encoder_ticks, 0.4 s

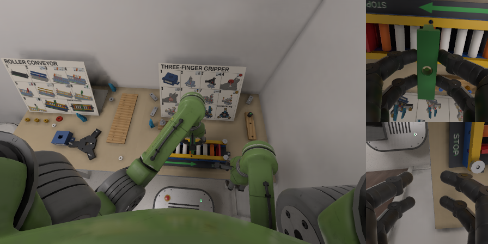R joints -7 -59 44 131 66 -155 76, 217 -181 148, 0 0 -100, 100 -5 0, 33, tips 18 -24 147, 18 24 147, -18 25 147, -18 -24 147. L joints -36 -37 81 67 57 -140 3, 356 -18 158, 0 -6 -100, -4 100 -6, 18, tips 18 17 145, 18 -17 145, -18 -17 145, -18 17 145. Torso joints 753. Base. Camera 95 4 801, 47 4 -88, 8 -100 0
1963,1379,2543,3537,2797,284,2916,33,18,-24,147,18,24,147,-18,25,147,-18,-24,147,1640,1626,2975,2811,2698,450,2087,18,18,17,145,18,-17,145,-18,-17,145,-18,17,145,753,0,0,2048

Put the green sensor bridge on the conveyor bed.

1964,1379,2542,3538,2797,285,2915,33,18,-24,147,18,24,147,-18,25,147,-18,-25,147,1610,1637,2955,2797,2666,450,2086,3,18,2,139,18,5,135,-18,5,135,-18,-6,135,753,0,0,2048
